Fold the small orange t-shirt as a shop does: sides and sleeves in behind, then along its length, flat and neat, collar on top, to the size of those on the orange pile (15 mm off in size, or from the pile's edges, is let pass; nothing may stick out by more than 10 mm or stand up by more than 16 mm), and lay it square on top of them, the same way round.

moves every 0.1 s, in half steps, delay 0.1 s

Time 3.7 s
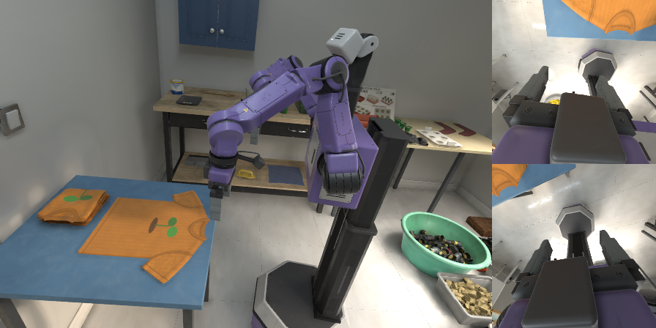C529 R520605494500600500514500599094e557545569 L495611390500600500515500599094e560529436

hold
L497500489500498500500
L491500471497494500500
R500500500 L485500451496490499500
L478500437494488500500
L475498426494486500500
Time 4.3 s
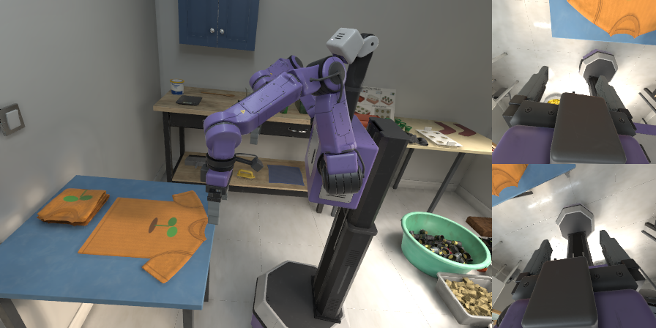C529 R520605494500600500514500599094e557545569 L492611383500600498510502600094e555529432

L475498418493484502500
L474498409492482500500e451516459
L473496405492480500500e448520456
L471496401490478499500
L471494398489476501500
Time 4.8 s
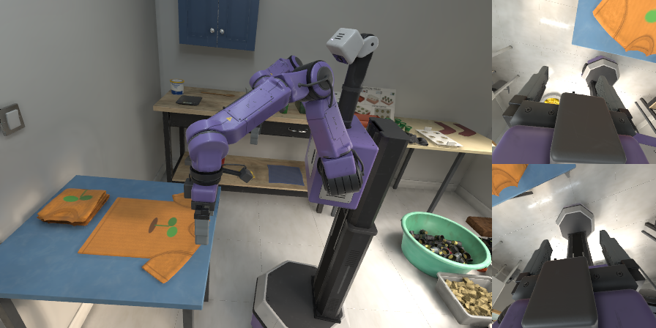C529 R520605494500600500514500599094e557545569 L487610366501600494498506600094e547531424

L472494397489476501500
L476490398489474501500
L480490403489474501500
L484490413487472502500
L488488421486470504500
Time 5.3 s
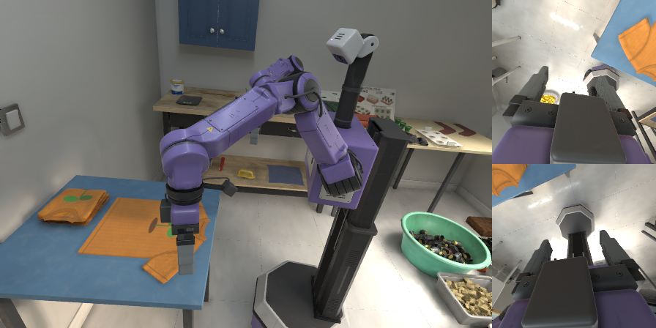C529 R520605494500600500514500599094e557545569 L480609342503599486477515596094e535538410

L492484428482464505500e469526483
L494480432481462507500
L497476435479460508500
L500472435478458510500
L504468436478458510500
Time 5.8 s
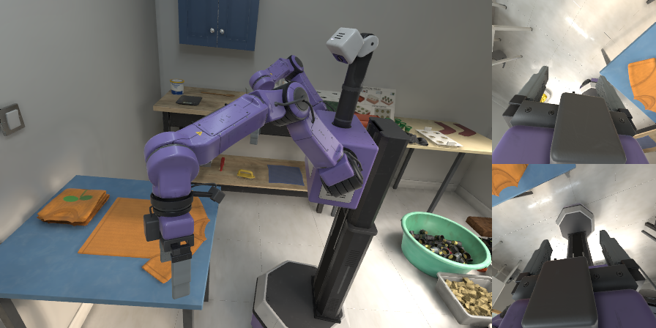C529 R520605494500600500514500599094e557545569 L478604327504596473449525582094e530543406

L507464436476458508500
L510460439479458508500
L513456441479458508500
L516452444479458508500
L517448448478460507500
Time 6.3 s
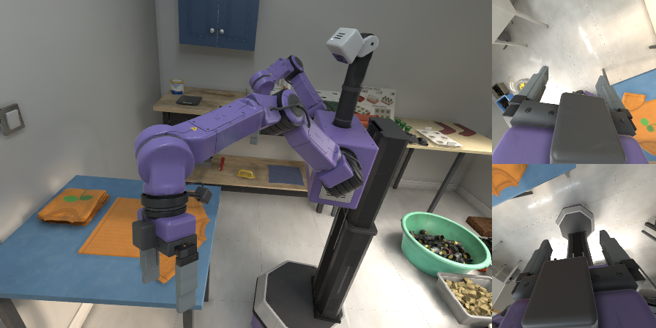C529 R520605494500600500514500599094e557545569 L480597314508592461426531560094e527547403

L520444451478460507500
L522442455479460508500
L525442458479462508500
L528442460479462508500
L532440464481464507500
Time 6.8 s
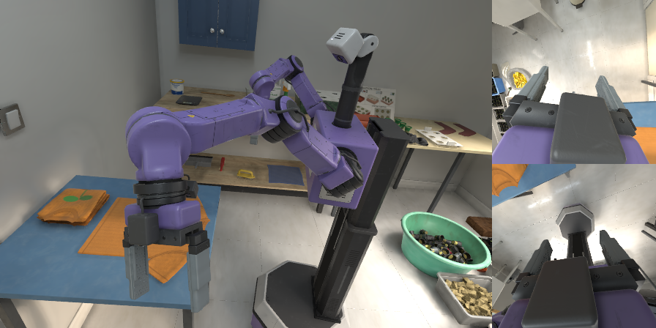C529 R520605494500600500514500599094e557545569 L485583303517585450409533526094e526550396

L532438470482464508500
L534440474483466507500
L533442479483468507500
L534444480485470505500
L533444484485472505500
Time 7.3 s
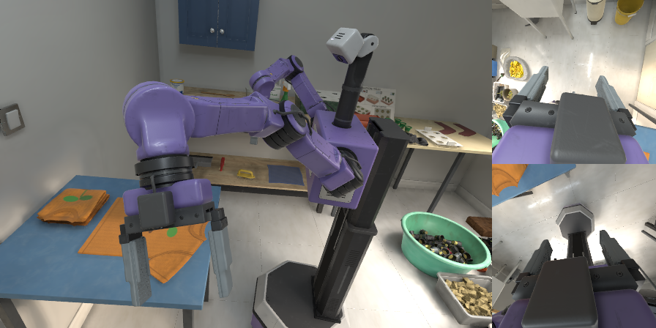C529 R520605494500600500514500599094e557545569 L491571297525580445405530500094e527551391

L535448486486474506500
L531452490488476505500
L531456493489478503500
L527460494490480502500
L525466496492482503500
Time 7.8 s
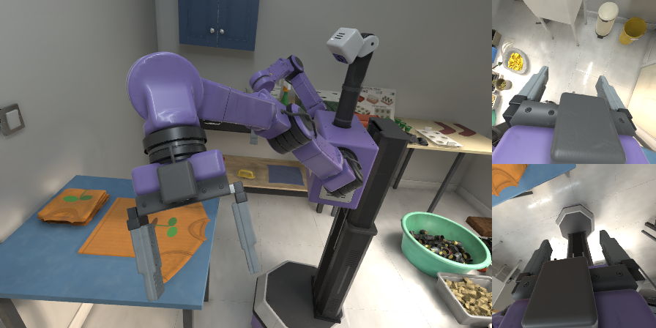C529 R520605494500600500514500599094e557545569 L498560295532576443405525479094e530551386

L518476498493488502500
L511486499
hold
hold
hold
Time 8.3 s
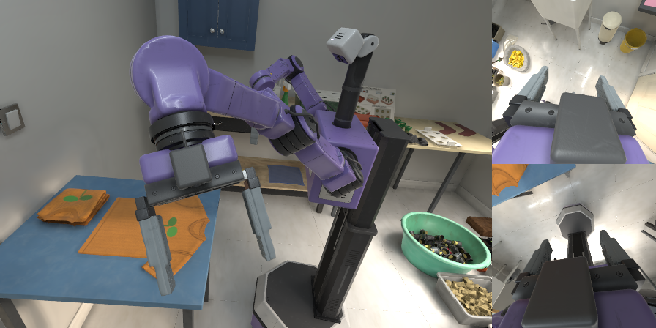C529 R520605494500600500514500599094e557545569 L501556294535574443407523472094e531550384

hold
L501502499
L501508499503498503500
L501522496506498503500
L502538491510498507500
L502556489515496508500
L501574490519496509500
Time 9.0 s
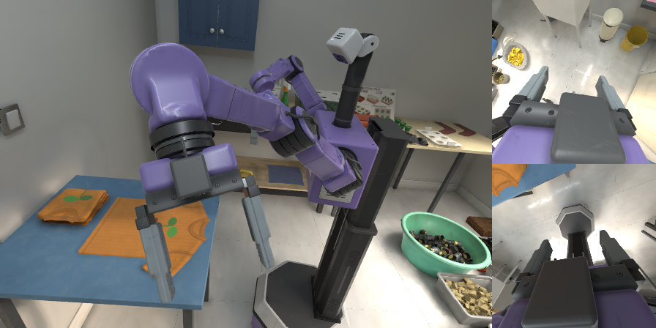C529 R520605494500600500514500599094e557545569 L501561293534577446407522472094e532551382

L498590493523496510500e512506478
L493606499527496511500e517504475
L485616508532496515500e521504471
L477626520535496515500e518506471
L466632534536498517500e517506469
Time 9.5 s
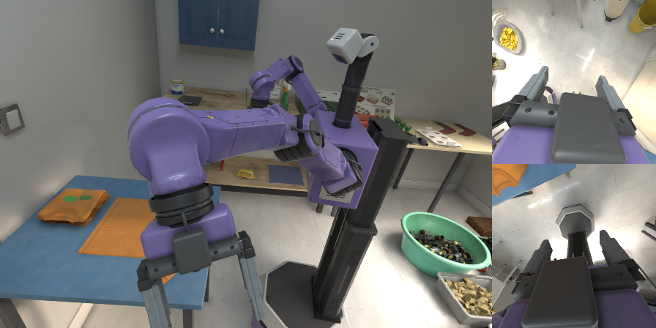C529 R520605494500600500514500599094e557545569 L500582293529589464406520473094e534553376

L454634550539500516500e520508469
L443630569541504518500e523510469
L428618589542508519500e524510468
L418602609542512522500e525510469
L406580625541514523500e525510469
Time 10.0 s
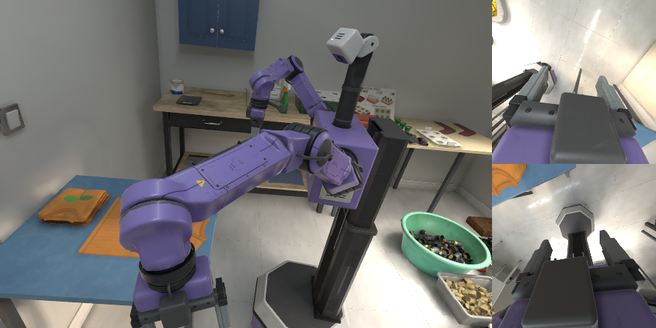C529 R520605494500600500514500599094e557545569 L489611306518598492403516480094e539555370

L399556641538518526500e527510470
L397528652537522528500e527510470
L402504662534528528500e527512470
L412488671528538525500e524514473
L431482678520554523500e520516475
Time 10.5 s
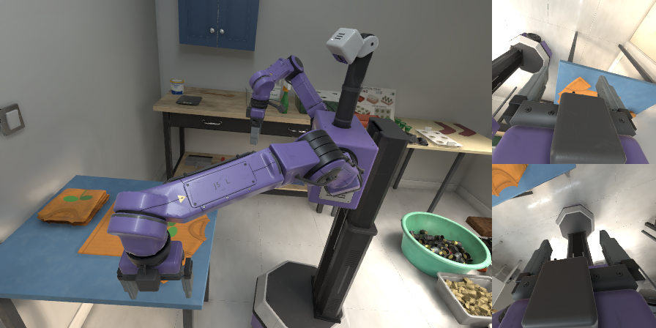C529 R520605494500600500514500599094e557545569 L470620335502599516400503497094e543557365

L453484684511572521500e516516479
L475488685501588520500e510516482
L496494680493600520500e505518486
L513494668486608522500e504518487
L520490653480608525500e501518490
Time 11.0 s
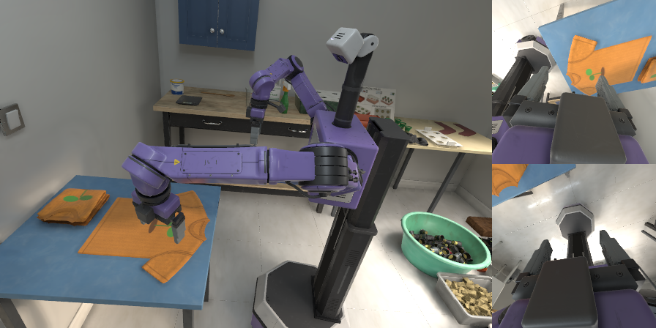C529 R520605494500600500514500599094e557545569 L461618379500598522418487556094e545561360

L525484636477604528500e501516490
L526480618476596530500e501516490
L525472598477586531500e501516490
L523470582479574529500e502514491
L520470567482560526500e503510494
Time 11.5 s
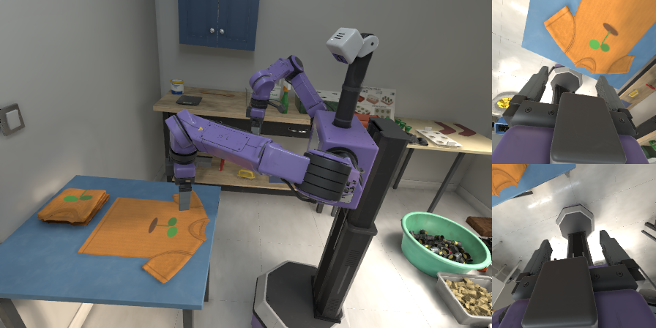C529 R520605494500600500514500599094e557545569 L466614404491599509475489596094e545563358

L517474553484548523500e501508496
L512478538488536519500e501506496
L507484525491524513500e501504496
L504492514496512507500
hold
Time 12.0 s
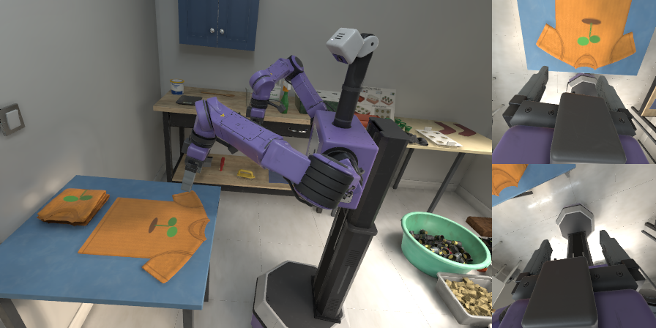C529 R520605494500600500514500599094e557545569 L470608416475597503513500599094e546565357

hold
hold
hold
B501500506
B502500518
B503500532
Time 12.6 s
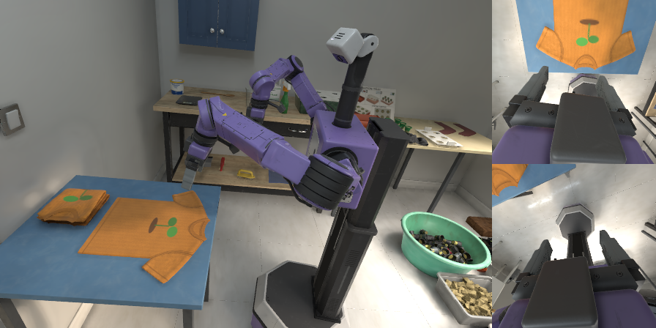C529 R519605493500600500513500599094e555545568 L471608415474597503513500599094e547565356

L501500496 B504500544
R500500494 B506500555
B507500564
L500500497 B507500571
B508501576
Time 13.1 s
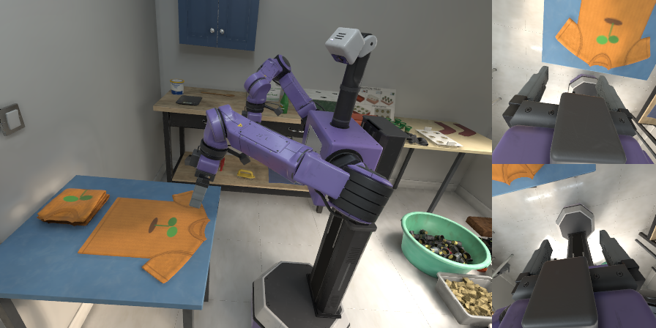C529 R514605476500600500495500600094e533545555 L481608390474597499494500600094e570565346

B508501578
B508501578
L503500500 B508501576
B508501573
B507501566
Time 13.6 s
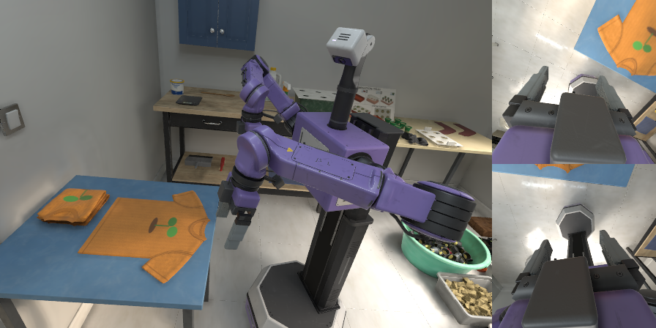C529 R512605453500600500469500595094e513545536 L502608361475597492469500595094e596565341

L499500501 B506500557
B505500547
B504500536
L497498503 B502500524
R499500504 B501500510
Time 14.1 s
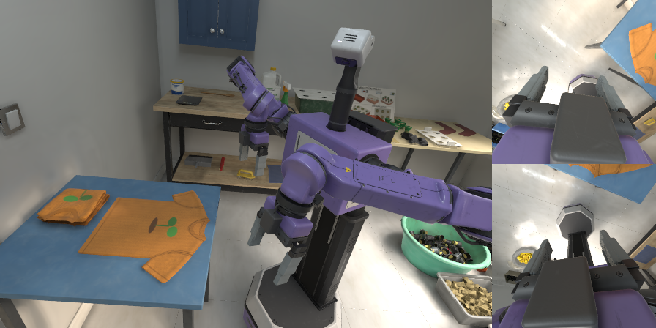C529 R515605434500600500451500587094e499545517 L523608343477597488451500587094e619565342

L497498503 B507500502
B519500499
B533500499
B546500499
B556500498
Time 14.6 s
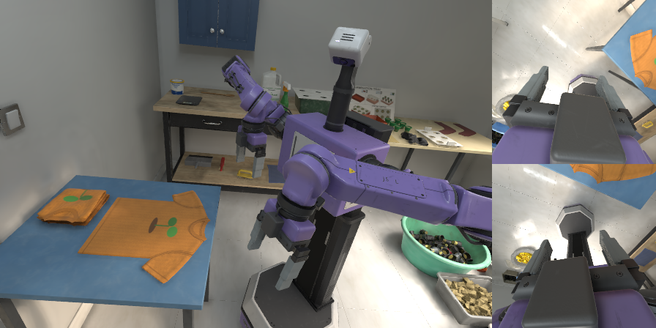C529 R508604429500600500450500586094e487545509 L518607337477596487449500586094e610565336

B561500499
B562500499
B559500499
B552500499
B542500499
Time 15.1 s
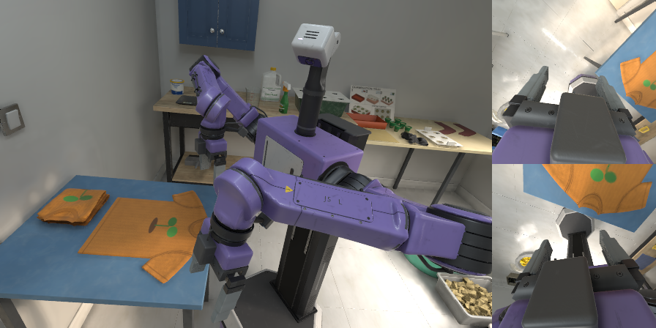C529 R480605413500600500450500587094e460545494 L489608321478597487450500586094e583565320

B530500499
B515500500
B504500496
B500500486
B502500473
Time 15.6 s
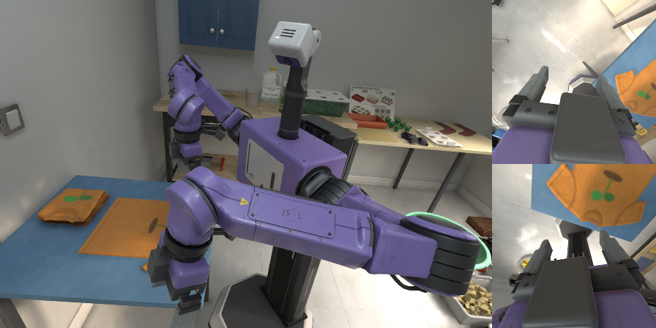C529 R470605408500600500451500587094e454545491 L479608316478597487450500587094e574565316

R496500502 L496502502 B504500459
L489504501 B506500448
B507500438
B508500431
L502498504500502500500 B508499425
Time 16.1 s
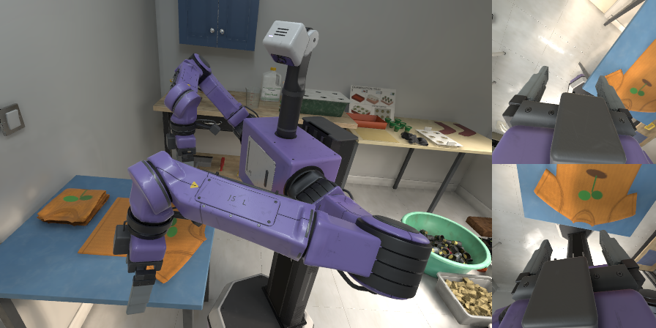C529 R463605422500600500467500594094e462545508 L455608330476597492466500594094e545565313

R500500503 B508499422
L499500501 B508499421
B508499423
B508499427
B507500434
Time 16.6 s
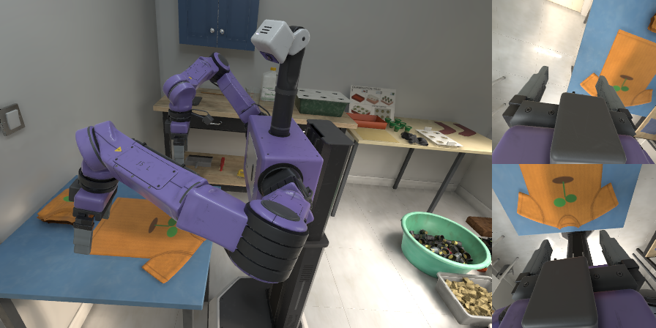C529 R457605445500600500492500600094e476545526 L426608358475597498492500600094e512565317

B506500443
B505500453
L503500497 B504500465
R500498497 B503500478
L501500496 B501500491
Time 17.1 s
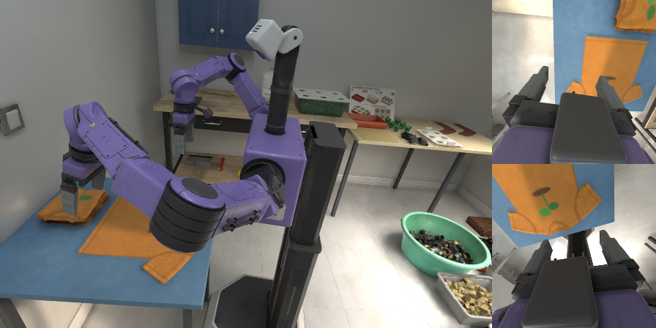C529 R456605463500600500512500599094e492545539 L408608384475597503513500599094e484565327

R501498496 L503500494500498500500
hold
hold
hold
hold
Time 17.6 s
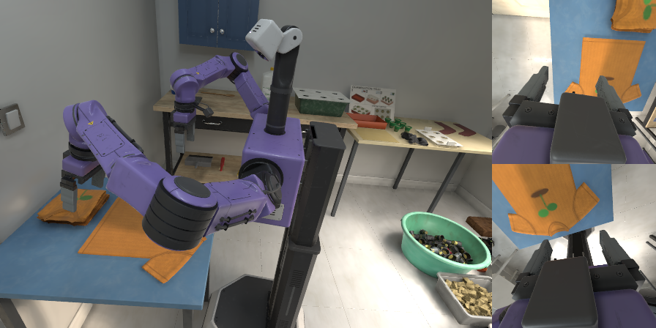C529 R456605463500600500513500599094e492545539 L408608384475597503513500599094e484565327

hold
R496500499500502503500
R487502496499506507500
R476504494498510511500
R467506492494512516500
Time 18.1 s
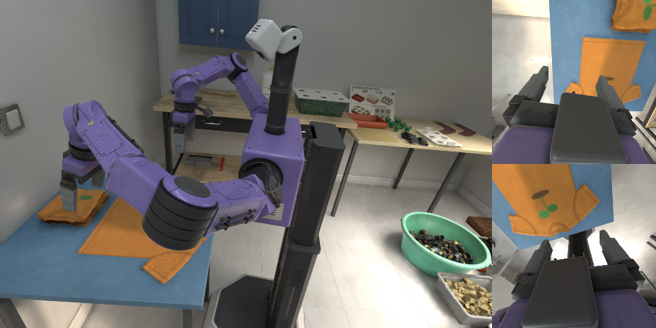C529 R455605463498600500515501599094e492545539 L408608384475597503513500599094e484565327

R456508489491516522500
R447506484489520527500e490510505
R437504481486524530500e489512503
R429500474480526534500e489514503
R423496468475528537500e489514503
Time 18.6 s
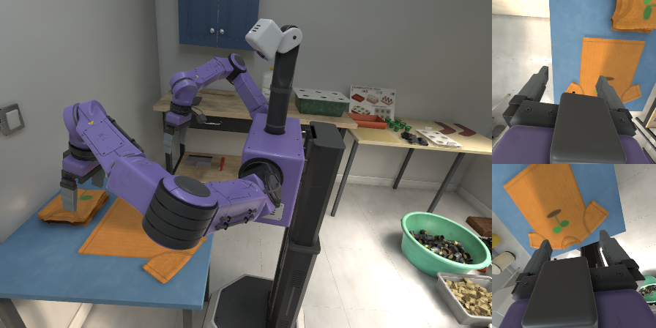C529 R445606461482598495526510596094e491546539 L408608385475597503513500599094e484565327

R422490461468530538500
R420484454461528540500
R422476449455526540500
R428470440448522539500
R437462432441518536500e488518505
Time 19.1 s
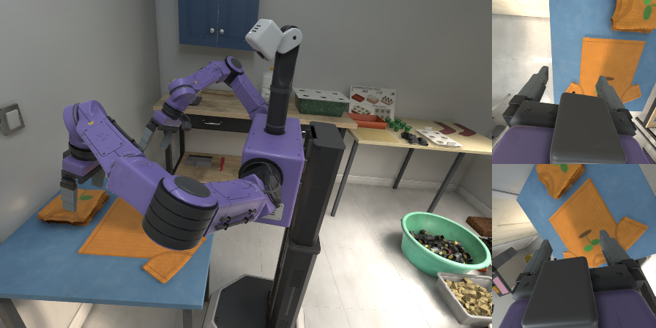C529 R426603451449583479539544581094e487550540 L408608385475597503513500599094e484565327

R451456423435512530500e488518505
R465448417432504525500e486518504
R484446410429494519500e485522505
R508446405427482512500e485524505
R535452402430470506500e483524504
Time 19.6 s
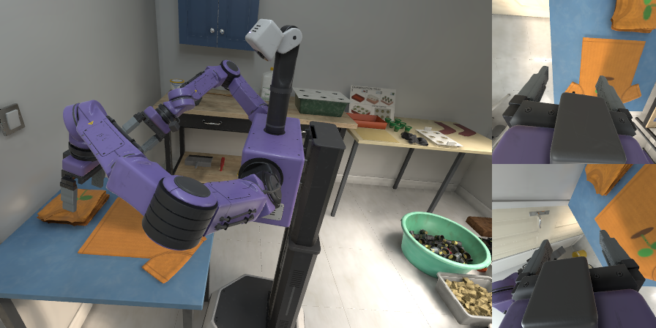C529 R416593434433553448530584546094e484554540 L408608385475597503513500599094e484565327

R563458401436458499500e483526504
R593470403446446491500e482526500
R624488410457436485500e482526500
R652510424472426480500e481526497
R674538445490420478500e481526497
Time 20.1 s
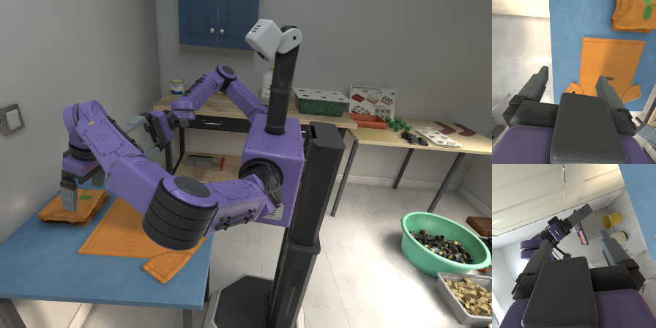C529 R433586413459524412523596516094e480559540 L408608385475597503513500599094e484565327

R685566471507416477500
R687596499526416477500e481524491
R677618531543422479500e483524492
R653630557557432484500e484522491
R626638581569442492500e484520491
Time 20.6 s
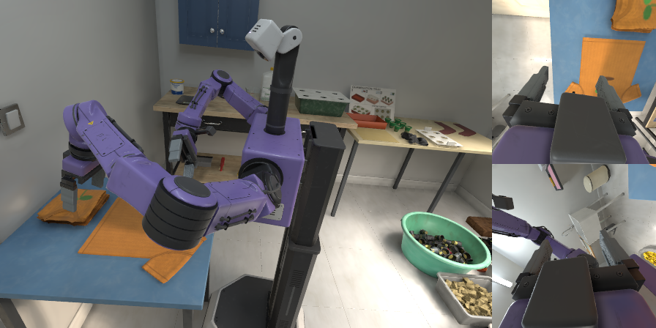C529 R468601408514534407524590536094e477563539 L408608385475597503513500599094e484565327

R593640597574452502500e485518489
R561636606575464509500e485518489
R530626610576476517500e488518489
R503612607572484525500e488516489
R481596601565492532500e490514491
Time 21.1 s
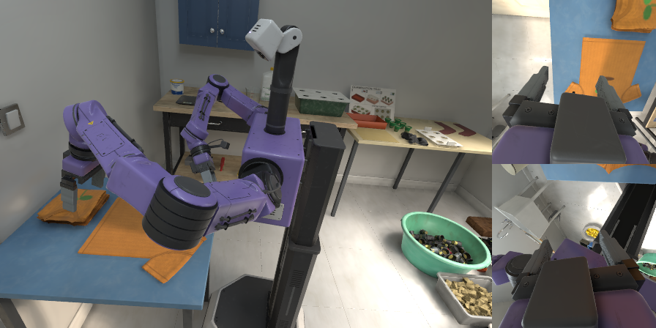C529 R488633430540577450504553585094e473569537 L408608385475597503513500599094e484565327

R464578591558498537500e490512491
R454562580550502537500e492510490
R451548569543504536500e492508490
R451536558536506535500e494508492
R453524546527506533500e495506490
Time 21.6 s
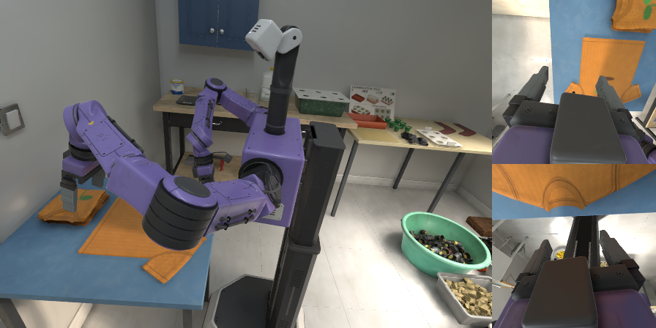C529 R481648448519597486496515599094e472572536 L408608385475597503513500599094e484565327

R459516533520506529500e495504493
R467510524514504523500e497502494
R478506515509502517500e497504497
R489502509506502508500
R496500504
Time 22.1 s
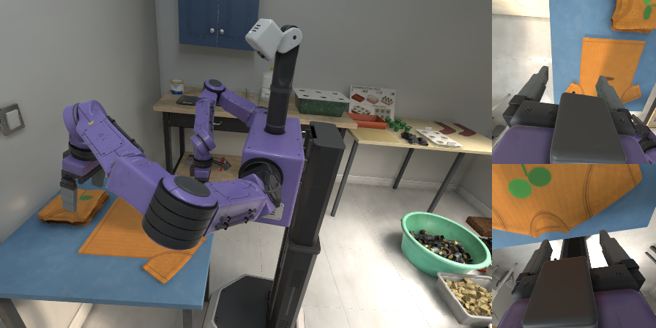C529 R473651454501600499498501600094e471573535 L408608385475597503513500599094e484565327

R499500501
hold
hold
L494502513499502499500
L487506526500502497500
L480512544500504494500
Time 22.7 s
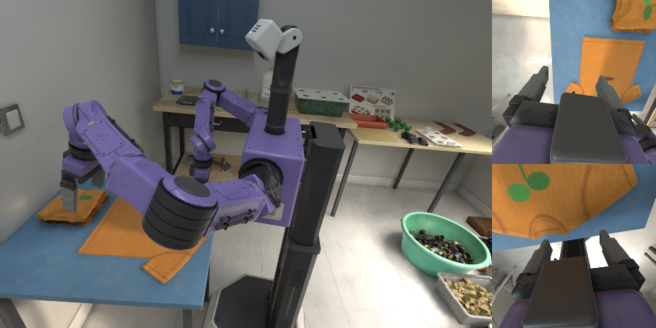C529 R473651455500600500499500600094e471572535 L407608385475597503513500599094e483565327

L476514554498504493500
L471516562498506490500
L468518571498508490500
L464520578498508490500e438488568
L462522584498510490500
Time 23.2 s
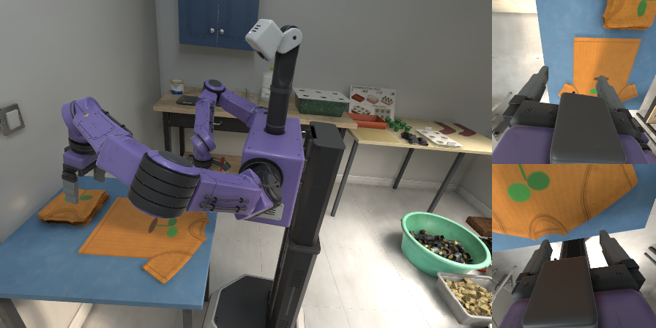C529 R473651455500600500499500600094e471572535 L402612398482598503517501598094e471558341

L460522586498510490500
L459522587498510490500
L459522587499508489500
L459522587499508489500
L460520583498508490500e451524593
